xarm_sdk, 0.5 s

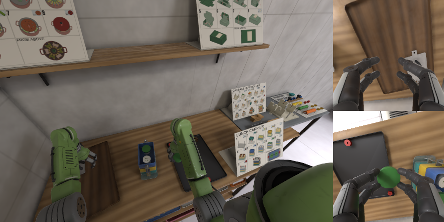R 450 -213 1027, 0 -1 -100, 17 99 -1, 38, tips 19 -26 146, 18 28 146, -18 28 146, -18 -27 146. L 589 289 1000, 0 0 -100, 15 99 0, 40, tips 18 28 146, 18 -28 146, -18 -28 147, -18 28 147. Base. Camera 114 -27 1693, 72 -25 -65, -32 -95 0
right.set_servo_cartesian([449.5, -213.0, 1027.4, -179.5, 0.0, 170.3])
right.set_gripper_position(254)
right.move_thumb(18.9, -25.9, 146.3)
right.move_index(18.4, 27.8, 146.3)
right.move_middle(-18.4, 27.8, 146.3)
right.move_ring(-18.4, -26.7, 146.3)
left.set_servo_cartesian([588.6, 288.9, 1000.1, -179.8, 0.0, 171.1])
left.set_gripper_position(267)
left.move_thumb(18.4, 28.1, 146.4)
left.move_index(18.4, -27.6, 146.5)
left.move_middle(-18.4, -27.7, 146.6)
left.move_ring(-18.4, 27.9, 146.5)
base.move(0.0, 0.0, 0.0)

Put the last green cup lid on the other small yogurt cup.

right.set_servo_cartesian([495.2, -101.0, 1051.0, -180.0, 0.0, 170.9])
right.set_gripper_position(155)
right.move_thumb(18.6, -18.2, 144.0)
right.move_index(18.4, 15.6, 143.2)
right.move_middle(-18.4, 15.5, 143.2)
right.move_ring(-18.4, -15.8, 143.3)
left.set_servo_cartesian([588.6, 289.1, 999.9, -179.8, 0.0, 171.1])
left.set_gripper_position(270)
left.move_thumb(18.4, 28.3, 146.4)
left.move_index(18.4, -27.9, 146.6)
left.move_middle(-18.4, -28.0, 146.7)
left.move_ring(-18.4, 28.4, 146.7)
base.move(-0.1, 0.0, 0.0)
